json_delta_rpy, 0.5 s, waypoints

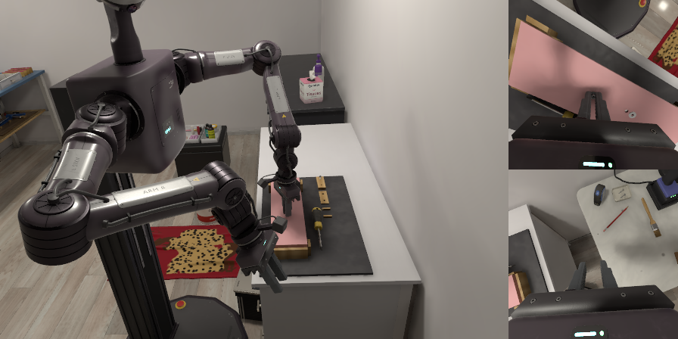R 455 -306 222, 45 -8 -89, -17 -99 0, 26. L 424 155 73, 0 0 -100, -51 86 0, 8. Base. Camera 551 -907 863, -18 85 -50, 98 17 -7

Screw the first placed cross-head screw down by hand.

{"right": {"position": {"x": 0.3, "y": 0.0, "z": 0.1}, "rotation": {"roll": -0.2, "pitch": -0.3, "yaw": 0.1}}, "left": {"position": {"x": 0.3, "y": -0.1, "z": 0.2}, "rotation": {"roll": 0.0, "pitch": 0.2, "yaw": 15.4}, "grip": 0.12}, "base": {"forward": -0.5, "left": 0.5, "turn_left": 0.0}}
